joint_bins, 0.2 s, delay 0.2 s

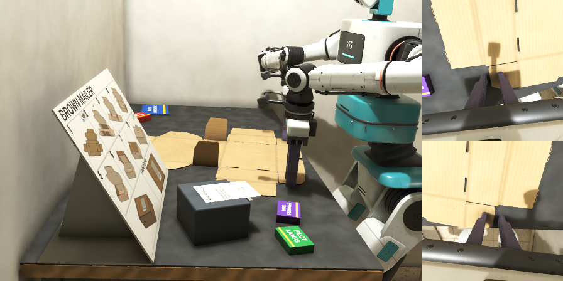R joints 70 30 -79 131 76 -97 107, 298 -62 864, 2 9 -100, -17 -98 -9, 30. L joints 99 75 -108 122 -88 78 -143, 362 307 864, -1 -9 -100, -17 -98 9, 29. Torso joints 331. Camera 624 1323 1282, -6 -95 -30, -100 4 4

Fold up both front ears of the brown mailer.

143 114 123 119 142 120 136 55 134 119 130 137 121 141 148 55 129
